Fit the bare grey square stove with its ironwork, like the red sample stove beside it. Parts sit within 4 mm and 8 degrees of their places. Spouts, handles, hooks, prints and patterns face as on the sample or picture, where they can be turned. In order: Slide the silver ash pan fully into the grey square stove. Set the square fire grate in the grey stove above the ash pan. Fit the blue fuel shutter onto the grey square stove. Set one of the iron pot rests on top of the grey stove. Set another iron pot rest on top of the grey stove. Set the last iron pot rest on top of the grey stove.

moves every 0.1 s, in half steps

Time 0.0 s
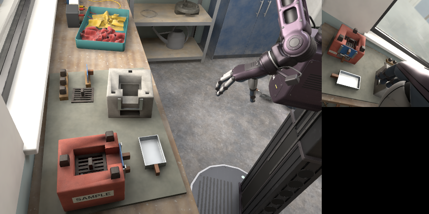C545 R568613380500600500402500521081t513490603i518589604m503590605r489590602l476588586e591539436

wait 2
Ri501500500r500491501l500498501
Rm501500500r500464495l502480506
Ri502500500m502500500r502446473l505455497
Rr502455456l506448474
Rl504465460
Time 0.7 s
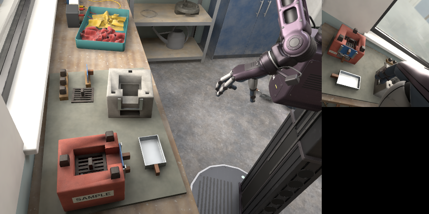C545 R568613380500600500402500521081t513490603i519589604m505590605r491537579l480545584e591539436

hold
Rl500499486
Rr500500498l501500498
Rr500500498l500500498 B499502505
Rl501500498 B498507519
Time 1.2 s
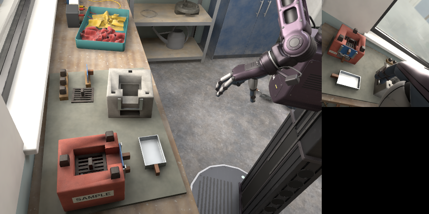C545 R568613380500600500402500521081t513489603i520589604m505590605r491533559l482532552e591539436

Rr500500498 B495513537
Rr500500498l500500499 B493519553
B491523562
B491524566
B492523563
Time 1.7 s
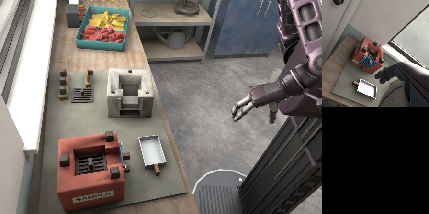C545 R577613355500600500400500502081t513489603i520589604m505590605r491533556l482532550e589539415

B493519554
B495514539
B497508522
hold
hold
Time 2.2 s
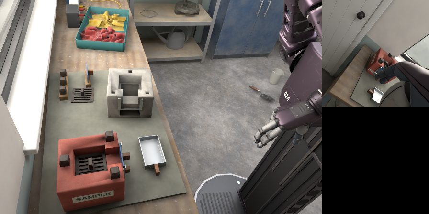C545 R586613340500600500400500490081t513489603i520589604m505590605r491533556l482532550e590539401

hold
hold
hold
R500502498
R491510504502500500500
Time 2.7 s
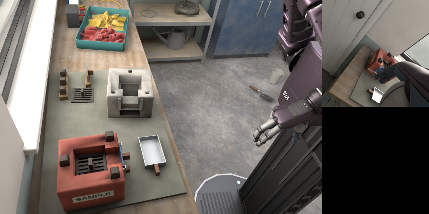C545 R585613341500600500400500490081t513489603i520589604m505590605r491533556l482532550e590539402

R481522510504498501500
R463542519508498502500
R449558526510496500500e448538503
R436572531512496501500e425560506
R429580534514496501500e411580513
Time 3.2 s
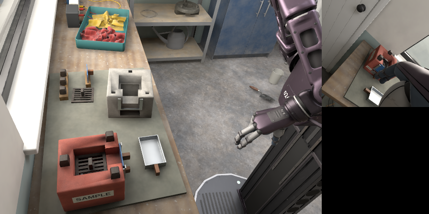C545 R576624346499600507401500488081t513489603i520589604m505590605r491533556l482532550e580546402

R426584537514496503500e412592518
R429582536514496503500e426588521
R429582536514496503500e442578520
R429584536514496503500e453574518
R429584536514496503500e458572522
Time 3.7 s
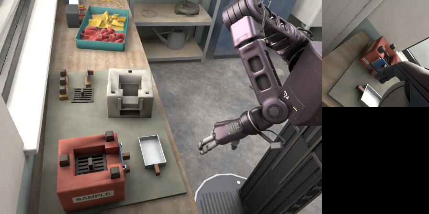C545 R557645355498598519401500484081t513489603i520589604m505590605r491533556l482532550e563567407

R429582536513496505500e462576522
R429584536513496505500e466580525
R429584536514494503500e469584528
R429582536514494503500e476584527
R429582536514496503500e479594530
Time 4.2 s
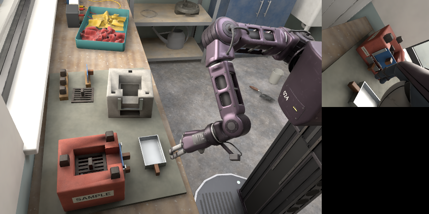C545 R539665364494595530402500480081t513489603i520589604m505590605r491533556l482532550e555587413

R431582536513496505500e486588526
R431584536513496505500
R434578533513494505500e500564510
R441566526512496503500e503560507
R457550519508498502500e503544503
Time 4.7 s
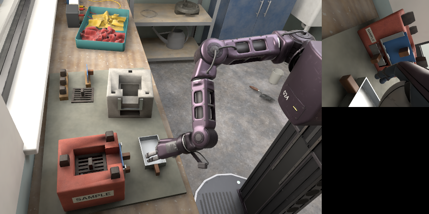C545 R522685373491591541403500477081t513489603i520589604m505590605r491533556l482532550e553605417

R473530512503498503500
R489514506502498502500
R496504501e501514506
R500500498
hold
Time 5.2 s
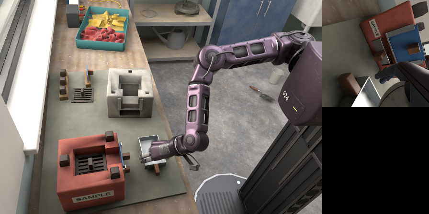C545 R518690375490590542403500476081t513489603i520589604m505590605r491533556l482532550e554610418

hold
hold
hold
R504498499
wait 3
R500512500
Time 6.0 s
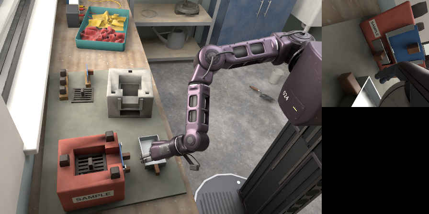C545 R518690375490590542403500476081t513489603i520589604m505590605r491533556l482532550e554610418

R500526502t500505501i500494501m500495500
R502536502i500492501
R502534500t500504501m500495500e507532497
R502524498t500505500i500500501m500495500e506526501
Rt500503501m500495500
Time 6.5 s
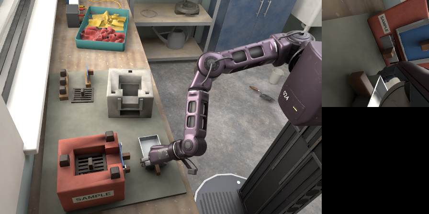C545 R518696376490590542403500476081t511492603i520587605m505584605r491533556l482532550e555616417

Ri500498501m501500500
Rt501514503i500486502m500496500r500501498l500501499
Rt502528503i499480503m500491500r500500497l501500498
Rt503538501i499478502m499484499
Ri500483502r500500497l501500498
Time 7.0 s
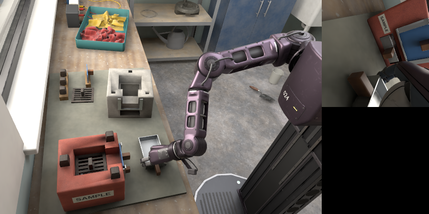C545 R518696375490590542403500476076t511494604i519583605m505582605r492533553l482533548e555616417

Rm500483500l501500498
Ri500483502r500500498
R502494500r500500498l500500498
R502480500
R511468506502500500500
R529462517m499483499r500500498l500501498
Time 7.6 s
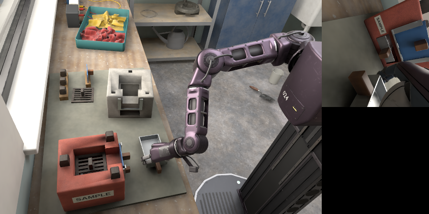C545 R518694376490590543403500476076t512495604i520583605m507583606r492533551l482533546e554614418

R553464530e489458522
R573464541504500501500e490438516
R567468551506502501500e493436513
R541476556r500501499l500501499e493452521
R495488558504502501500
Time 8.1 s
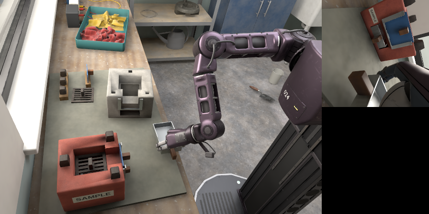C545 R531686388489589545403499477076t512495604i520583605m507583606r492534548l482534544e552601423

R450500559504502499500
R413506551506502501500
R393518532506502501500t502533501m498483499r500501499
R390522517506502501500e504554519
R393520511e506572518
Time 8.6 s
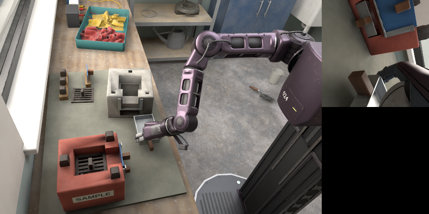C545 R508689397490587548402501478076t512494604i520583605m506582606r492535547l482535543e552604430

R413518514504500501500e510564512
R439512509
R467506503502500502500
R484500497
R495498497
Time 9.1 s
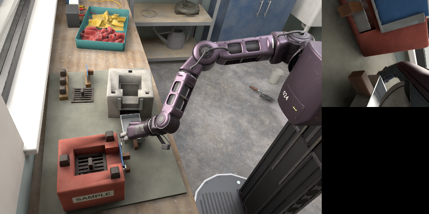C545 R496691399490586549402500479076t513494604i520583605m506582606r492535547l482535543e553614430

hold
hold
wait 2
R500496502498500500500
R499496506496502499500
R499496516
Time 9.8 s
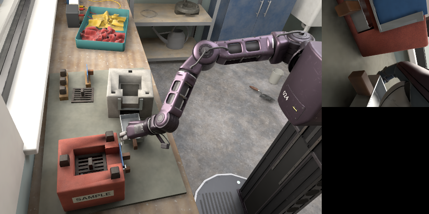C545 R496691400490587548402500479076t513494604i520583605m506582606r492535547l482535543e553613431

R502498521e501502523
R506496518e502508527
R510498510e503510523
R507498508500502500500t500534501r499501499
R498498508500506500500
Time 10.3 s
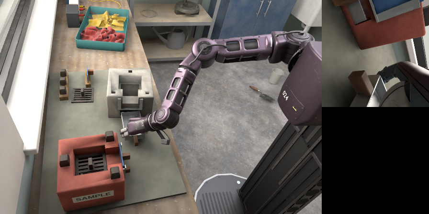C545 R496691404490587547402500480076t513494604i520583605m506582606r492535547l482535543e553615436

R491498514502510500500
R485498521502514500500
R481498531502516500500
R479498538500516500500
R486500546500510500500
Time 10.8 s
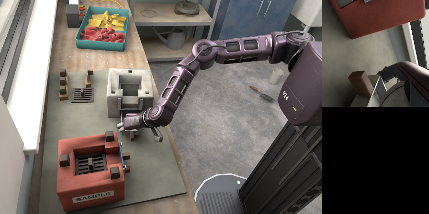C545 R492691410496587549400501491076t512494604i520583605m506583606r491536547l482535543e554616436

R493500552
R497500551
R498500547
R501500535
R501500523
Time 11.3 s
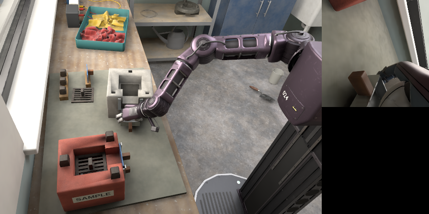C545 R491692422497587548400501492076t512494604i520583605m506583606r491536547l482535543e554615444

R502498511
hold
hold
R500498500t501525502i500487502m499487500
Rt500508501i500496501m500496500
R502498498t500499500i500501500m500501500
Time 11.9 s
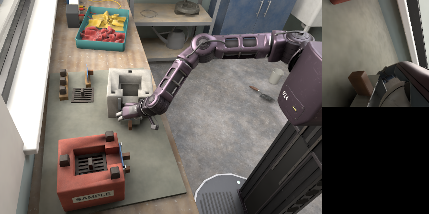C545 R491692424497587548400501493077t512494604i520584605m506583606r491536547l482535543e554615445

R503498495t500497500i500503500m500503500
R504496493t500496499i500503500m500505500
R502498490i500504499m499506500r500499503l500500501
R502498480t501500500l500498505
R505500466r500499506l500499503
